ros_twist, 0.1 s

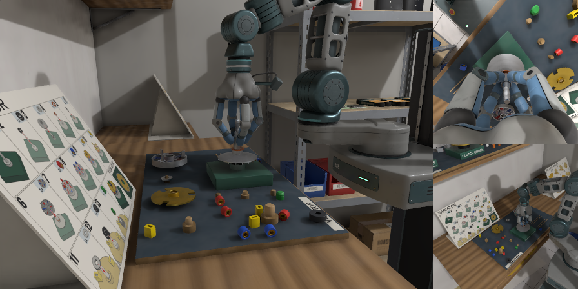R 459 -23 981, 2 1 -100, 100 0 2, 15, tips 0 -16 157, 17 0 157, 0 19 157, -17 0 157. Base. Camera 693 725 1154, -23 -94 -24, -97 24 -2

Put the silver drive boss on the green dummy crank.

twist: {linear: {x: 0.000, y: 0.000, z: 0.008}, angular: {x: 0.00, y: 0.00, z: 0.00}}
gripper: {position: 0.001}
thumb: {thumb_x: 0.000, thumb_y: -0.022, thumb_z: 0.014}
index: {index_x: 0.040, index_y: -0.005, index_z: 0.020}
middle: {middle_x: 0.000, middle_y: 0.042, middle_z: 0.015}
ring: {ring_x: -0.039, ring_y: 0.000, ring_z: 0.019}
cmd_vel: {linear: {x: 0.000, y: 0.000}, angular: {z: 0.00}}
